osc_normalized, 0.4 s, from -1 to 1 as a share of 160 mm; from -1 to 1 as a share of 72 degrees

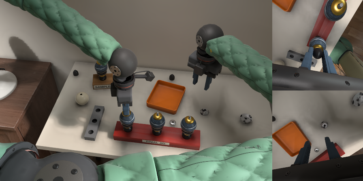R 730 -431 152, 0 0 -100, -41 -91 0, 39. L 541 -196 152, 0 0 -100, -95 -30 0, 24. Base. Camera -78 -430 913, 67 21 -71, 28 -96 -2

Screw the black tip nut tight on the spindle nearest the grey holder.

[0.000, 0.000, 0.000, 0.000, 0.000, 0.000, 0.29, 0.000, -0.002, -0.001, -0.001, -0.003, -0.645, 0.75, 0.000, 0.000, 0.000]
